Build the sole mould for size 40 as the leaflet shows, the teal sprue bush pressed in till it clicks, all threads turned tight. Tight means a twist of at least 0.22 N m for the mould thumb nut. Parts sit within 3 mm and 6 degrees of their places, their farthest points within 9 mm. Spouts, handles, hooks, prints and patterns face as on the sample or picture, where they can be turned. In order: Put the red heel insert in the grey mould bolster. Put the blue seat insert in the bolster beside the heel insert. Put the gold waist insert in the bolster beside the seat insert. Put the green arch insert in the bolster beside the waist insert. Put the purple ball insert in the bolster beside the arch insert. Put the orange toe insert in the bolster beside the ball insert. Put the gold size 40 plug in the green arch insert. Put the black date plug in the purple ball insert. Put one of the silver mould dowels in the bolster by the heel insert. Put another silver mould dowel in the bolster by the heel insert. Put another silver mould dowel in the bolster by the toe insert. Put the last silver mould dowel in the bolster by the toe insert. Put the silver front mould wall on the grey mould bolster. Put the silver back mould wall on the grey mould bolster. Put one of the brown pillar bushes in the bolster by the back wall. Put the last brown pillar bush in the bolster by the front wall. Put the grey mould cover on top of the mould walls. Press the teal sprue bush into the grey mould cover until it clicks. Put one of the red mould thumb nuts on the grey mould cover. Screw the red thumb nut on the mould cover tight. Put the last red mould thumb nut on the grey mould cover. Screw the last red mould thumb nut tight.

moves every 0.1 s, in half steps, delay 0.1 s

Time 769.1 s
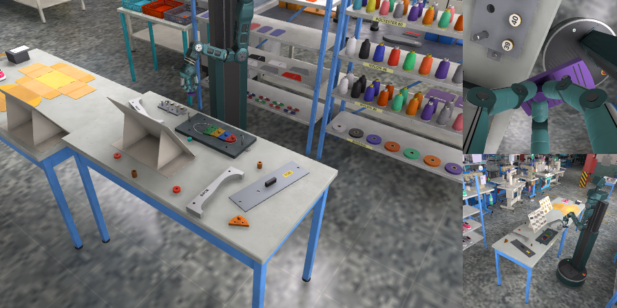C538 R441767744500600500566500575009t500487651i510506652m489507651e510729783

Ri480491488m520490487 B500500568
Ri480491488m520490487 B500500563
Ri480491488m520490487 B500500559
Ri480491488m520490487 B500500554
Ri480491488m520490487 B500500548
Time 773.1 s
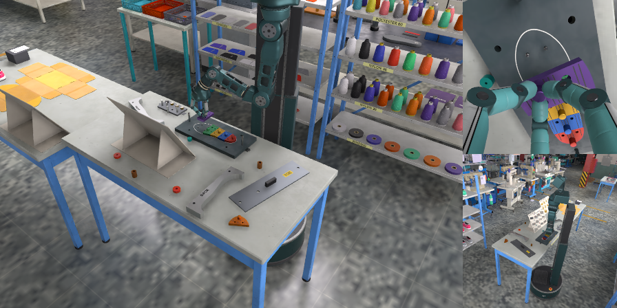C538 R460767683500600500600500502009t500487651i510506652m489507651e535729659

Ri480491488m520491487 B510499491
Ri480491488m520491487
Ri480491487m520491487
Ri480491487m520491487
Ri480491487m520491487
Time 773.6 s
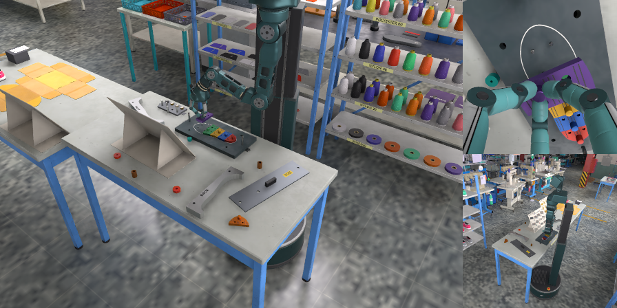C538 R459766682500600500600500501009t500487651i510506652m489507651e535729657

Ri480491488m520491487
Ri480491488m520491487
Ri480491488m520491487
Ri480491488m520491487
Ri480491487m520491487
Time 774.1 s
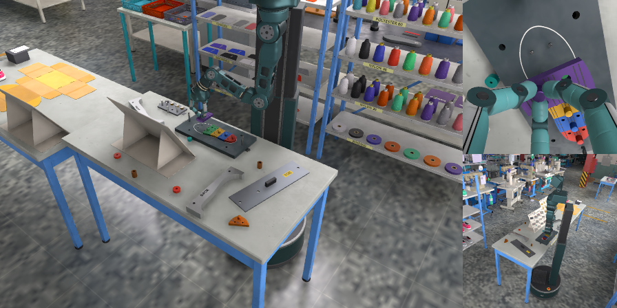C538 R459767682500600500600500501009t500487651i510506652m489507651e535729657

Ri480491487m520491487
Ri480491488m520491488 B500500500
R499496498i480491488m520491487
R496492498502502499500i480491488m520491487
R494516499505504497500i480491488m520491487
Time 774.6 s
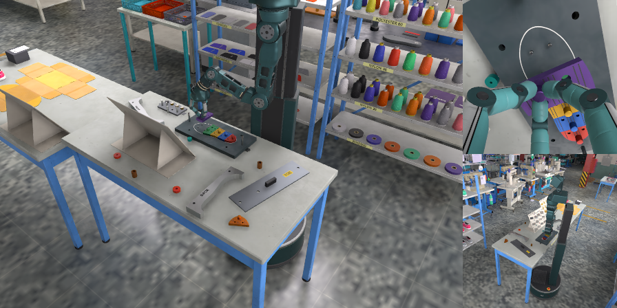C538 R459766682500600501600500500009t500487651i510506652m488507651e534729657

R494552499506506494500i480491487m520491487
R499562498i480491487m520491487
R500546500503502498500i480491487m520491487
R500524500i480492488m520491487
Ri480492488m520491487
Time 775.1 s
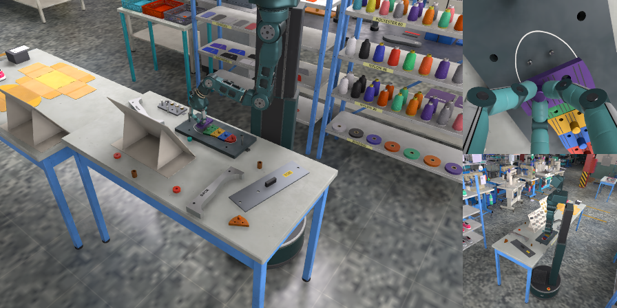C538 R458777682504600504600497497009t500487651i510506652m488507651e535729656

Ri480492488m520491487
Ri480492488m520491487
Ri480492488m520491487
R501504502i480492488m520491487
R501510502497502499500i480492488m520491487
R501516502i480492488m520491487
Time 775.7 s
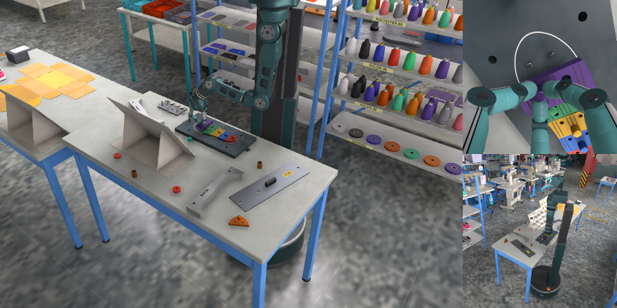C538 R458779682504600504600497497009t500487651i510506652m488507651e535729656

R499516503i480492488m520491487
R500514500i480492488m520491487
R502514499i480492488m520491487
R502514499i480492488m520491487
R502512499i480492488m520491487
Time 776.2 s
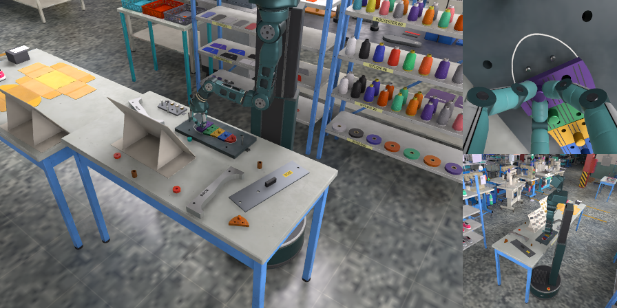C538 R458783682504600503600496496009t500487651i510506652m488507651e536729656

R502508499i480492488m520491487
Ri480492488m520491487
Ri480492488m520491487
Ri480492488m520491487
Rt500512494i482492489m518492489
R500500500t500505498i491497496m509496496
R502498499t500499500i500500501m500500501
Rt500499500i501501500m499500500
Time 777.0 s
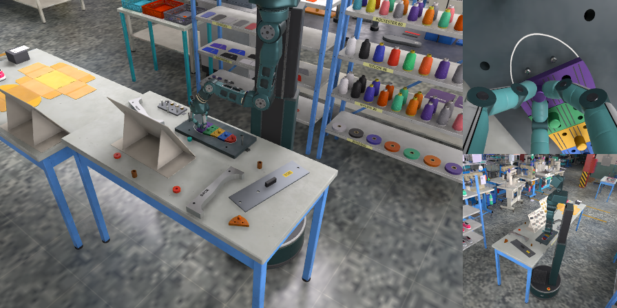C538 R459783682503600503600497496010t500486652i511506653m488507652e536729656

R500498500t500499499i501501499m499501499
R500496500t500499499i502501499m498501499
Rt500497499i503502499m497502499
R500484500t500493500i507504500m495503500
R502466499t500494501
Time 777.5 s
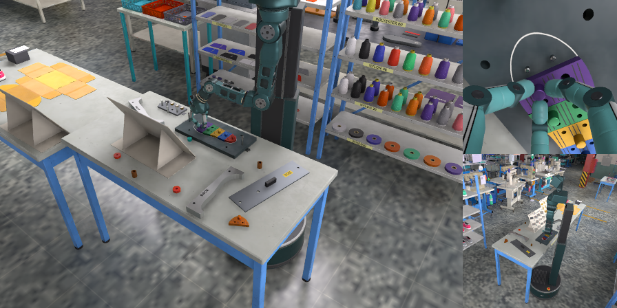C538 R459782682504600503600496496019t500482651i515508652m484509651e536729656

R504448488498496501500m497502501
R509438469498490501500t500499501
R519446436500480500500
R529464406500470500500
R536482388500464500500
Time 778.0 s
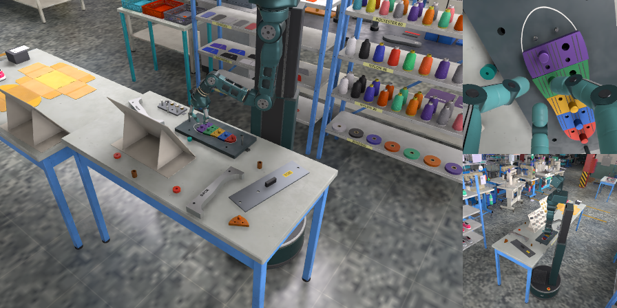C538 R462769670502600503599497510027t500478652i519511652m481511652e540730655

R537494382497460499500
R537500382497454499500
R535500383497452499500
R534500382497452499500
R534502382497450499500
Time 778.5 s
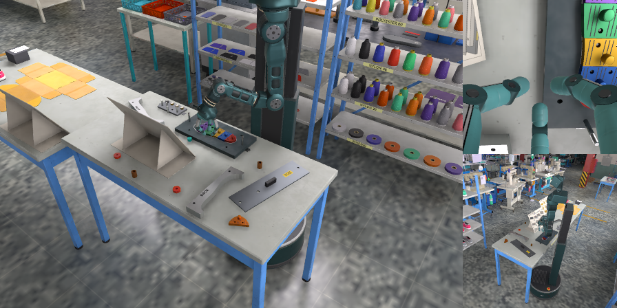C538 R472768639501600504587497548027t500478652i519511652m481511652e549729656

R534502382496450500500
R536500381496452500500
R536500381497454499500
R534500382497454499500
R533500380497456499500
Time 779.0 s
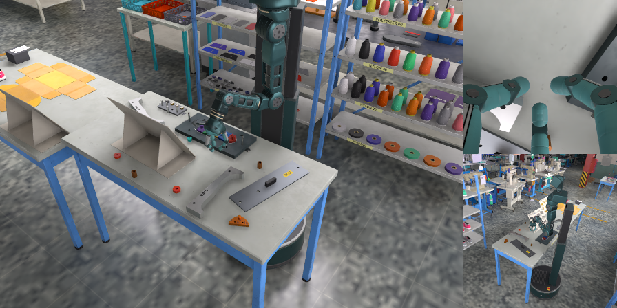C538 R481768608499600503559498581027t500478652i519511652m481511652e544729657

R533500380497460499500
R533500380496464498500
R534500382496466498500
R536500381497468499500
R535500379497470499500
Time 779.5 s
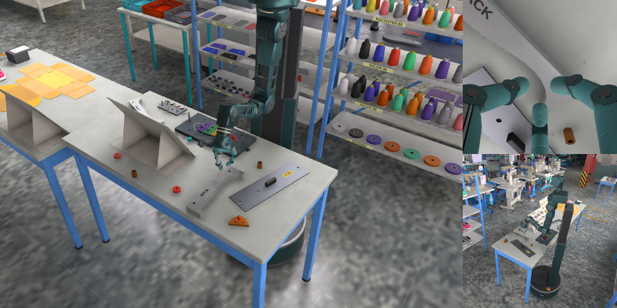C538 R491768577499600502529499596027t500478652i519511652m481511652e533729644

R533500380497474499500
R533500380497476499500
R535500383497480499500
R535498383496480498500
R531498388497482499500
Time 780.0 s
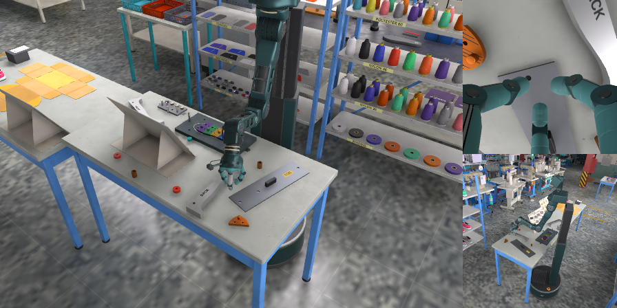C538 R500768546499600501508499600027t500478652i519511652m481511652e527722623

R529498396497486499500
R523500420497490499500
R515500445497494499500
R508500471
hold
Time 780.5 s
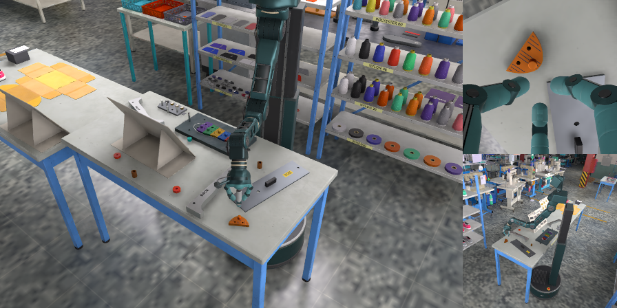C538 R506768527500600500499500600027t500478652i519511652m481511652e526714608

hold
hold
R500500500500498500500
R499504498
R500518496
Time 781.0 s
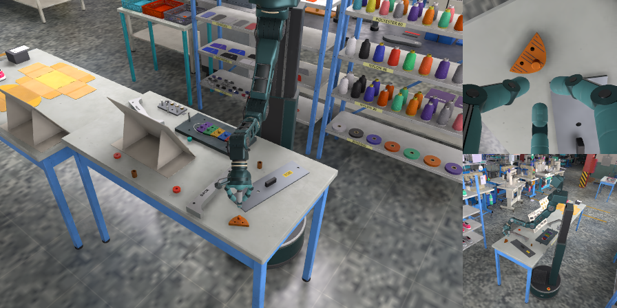C538 R506768527500600500499500600027t500478652i519511652m481511652e526714608

R500536496
R501556494
R502566492
R501560494500500500500
R501548497
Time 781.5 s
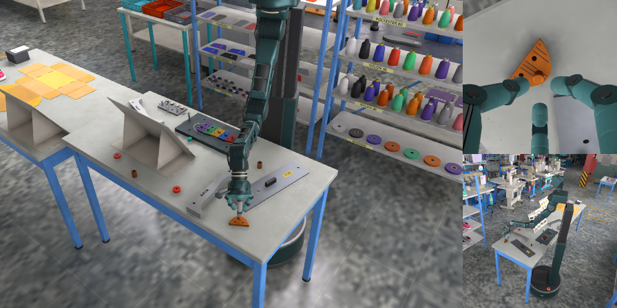C538 R506782526500600500499500600027t500478652i519511652m481511652e525712605

R500540500
R500532500
hold
R500504500
hold
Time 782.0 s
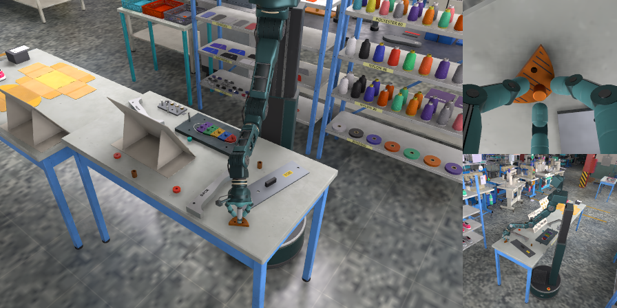C538 R506788525500600500499500600027t500478652i519511652m481511652e524711603

hold
Rt500504500i497498500m503498500
Rt500505500i496498500m504498500
Rt500505500
Rt500505500i496498500m504498500
Rt500505500i496498500m504498500
Rt500505500i496498500m504498500
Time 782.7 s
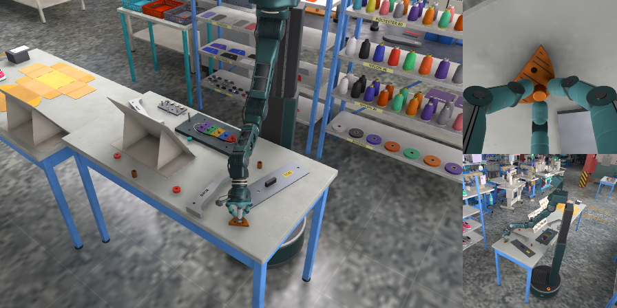C538 R506788525500600500499500600016t500485653i515509652m486508652e524711603

Rt500505500i496498500m504498500
Rt500500499i498499500m500500499
Rt500505497i494496496m507496496
Rt500511493i486492491m514492491
Rt500514493i484491490m517490490
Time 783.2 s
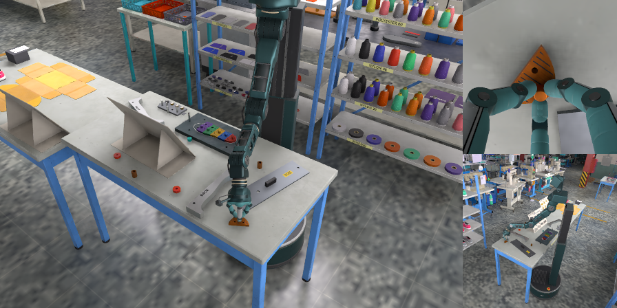C538 R506788526500600500499500600010t500488652i512507652m488507652e524711603

Rt500511494i487492492m514492492
Rt500511495
hold
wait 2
R500496500
R500484500
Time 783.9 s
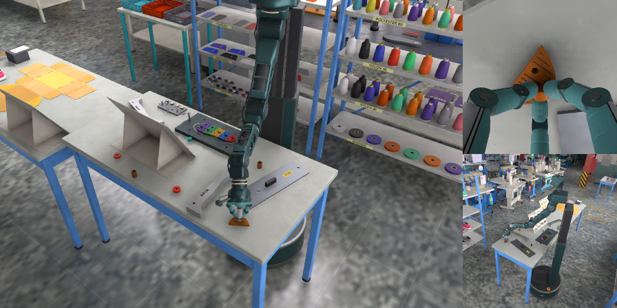C538 R506788525500600500499500600009t500488652i512507652m488507652e524711604

R498472501500498500500
R496460505500496500500
R487452520502492499500i486492492
R468452546502488499500t500513493i484491490m516491490
R449462572500482500500t500514492i482490489m518490489
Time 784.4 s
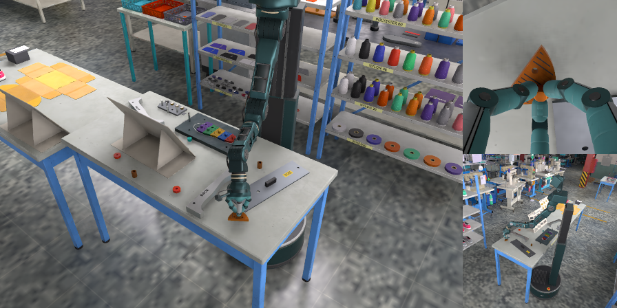C538 R504779528500600500494500600009t500488652i512507652m488507652e524715609

R436478590500476500500t500515492i481489488m519489488
R431492598500472500500
R431498600502470499500
R429500601502470499500
R428500600502474499500
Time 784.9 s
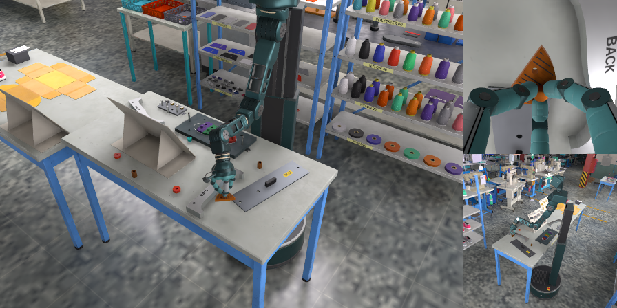C538 R487775553500600500471500596009t500489652i512507652m489507652e519721625

R431502598500480500500
R436500590501486502500
R446500579
R460498556
R475500535
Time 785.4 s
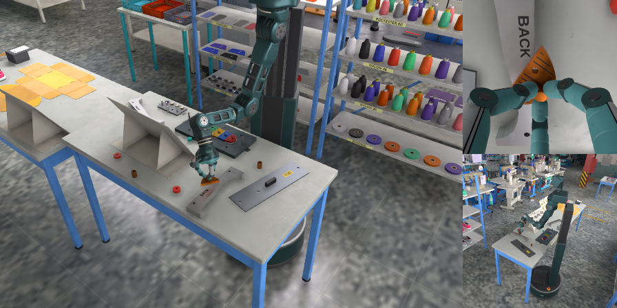C538 R470775576500600499459500591009t500489652i512507652m489507652e514723634

R490500514
R498500504
hold
hold
B499500501
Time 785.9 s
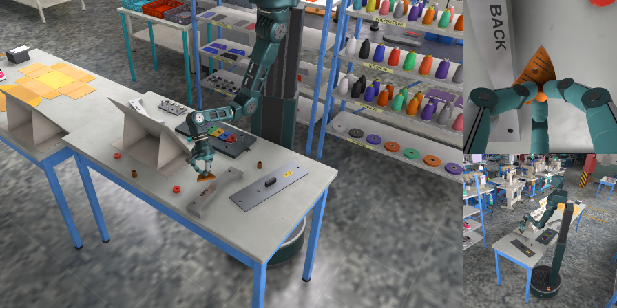C538 R468775579500600500459500591009t500489652i512507652m489507652e514723635

B495500506
B489500514
B481500523
B473499532
R505496504 B466499541
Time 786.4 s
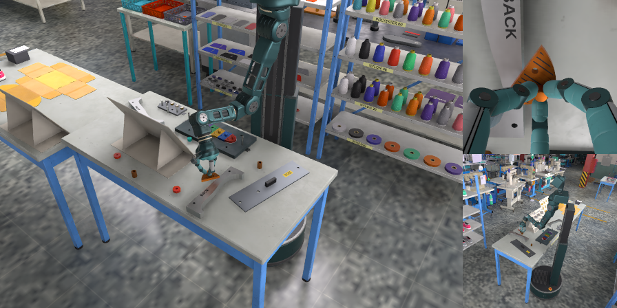C538 R476775581500600501453499588009t500489652i512507652m489507652e518723640

B459498548
B453498554
B448497561
B444497567
R501498502 B440496572
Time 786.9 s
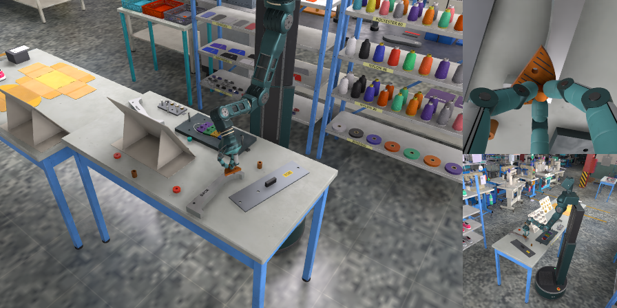C538 R502775593499600500436499577009t500489652i511507652m489507652e531723659

B435495577
B432495581
B430495581
R498498502500500498500 B430495583
B429494585
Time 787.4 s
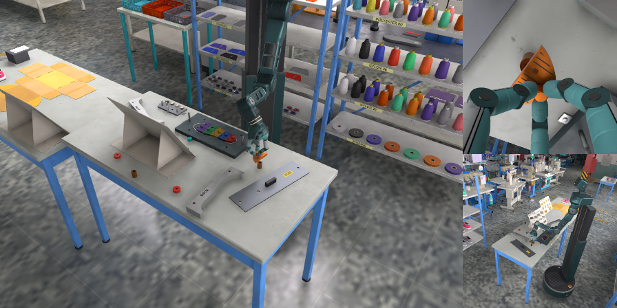C538 R534775619500600500416500555009t500489652i511507652m489507652e542723691

B430494584
B431494581
B433495578
B435495575
B439495571
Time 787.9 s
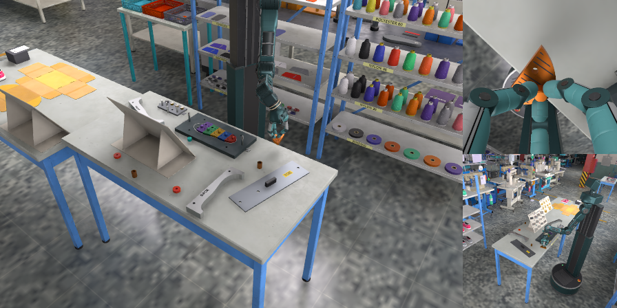C538 R556775654500600500404500527009t500489652i511507652m489507652e542723724

B444496566
B449496559
R500502496 B454497553
B460497546
R499500497 B467498537
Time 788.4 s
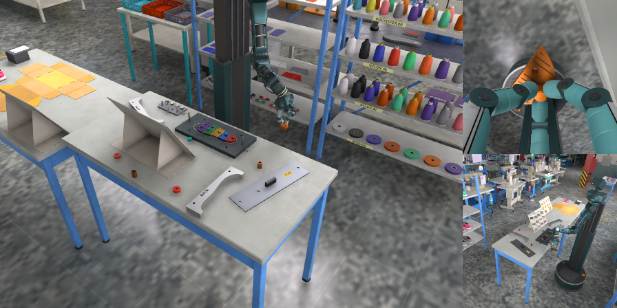C538 R565775682500600500400500505009t500489652i511507652m489507652e536723748

R499500497 B474498529
B481499519
B488499512
R501502496 B496499504
B500499495
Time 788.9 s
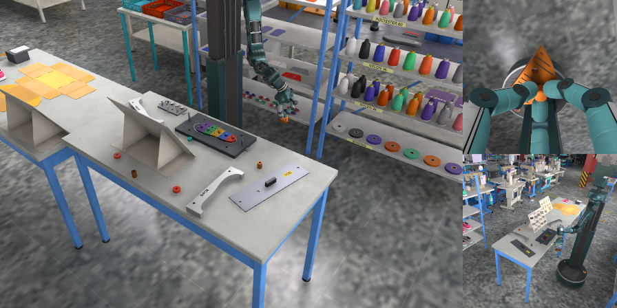C538 R565775692500600500400500499009t500489652i511507652m489507652e533723755

B501499484
B500499471
R497498501 B500499458
R494498501500502500500 B500499447
B500499438
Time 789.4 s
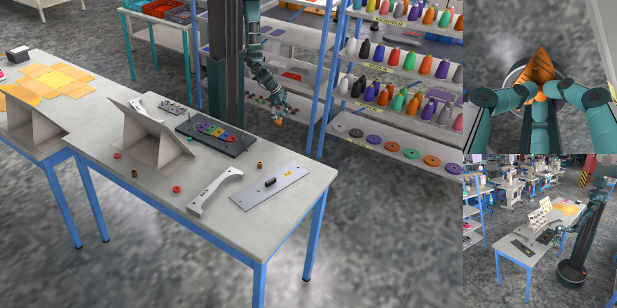C538 R552775685500600500401500511009t500489652i511507652m489507652e527723753

Ri480490487 B500499431
B500499425
B499499421
B499499420
R498498501 B499499421
